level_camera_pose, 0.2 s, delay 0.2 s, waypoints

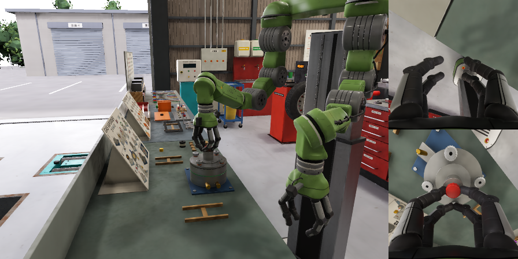R 42 362 992, 1 100 0, 78 0 -63, 21, tips 18 -18 147, 18 19 146, -18 6 142, -18 -6 142. L 274 419 579, 0 100 0, -65 0 76, 37, tips 19 27 146, 18 -26 147, -18 -26 147, -18 27 146. Base. Camera 519, 0 28 96, 100 1 0
R510590498501600500578500437021t500500500i500500500m500500500r500500500 L568605395500600500435500576037t500500500i500500500m500500500r500500500 B500500500

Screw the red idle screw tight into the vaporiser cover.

R509590500500600500535500406006t500515494i501480492m500493497r500507497 L568605395500600501435500576038i500499500m500501500
